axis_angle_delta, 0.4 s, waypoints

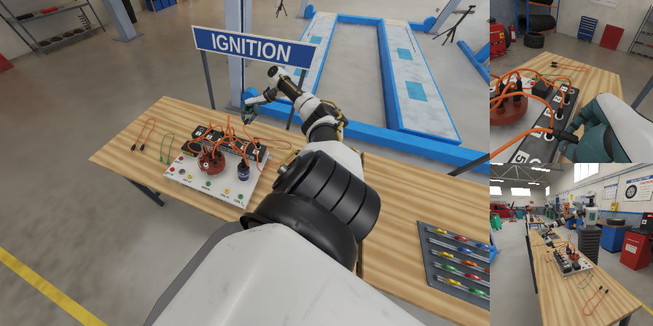R 409 -564 199, 0 44 -90, 96 26 13, 3, tips 17 35 124, 16 60 125, 7 45 62, -10 43 56, -22 42 51. Base. Head -52 55. Camera 35 -64 736, 35 -45 -82, -79 -61 0

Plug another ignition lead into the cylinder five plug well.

position: -2.5 3.3 -2.7; rotation: 0.74 0.39 -0.55 19.2; gripper: 0.0; thumb: 0.4 2.7 -1.2; index: 0.5 -2.7 -1.3; middle: 0.0 0.0 0.0; ring: 0.0 0.0 0.0; little: 0.0 0.0 0.0
base: 0.0 0.0 0.0
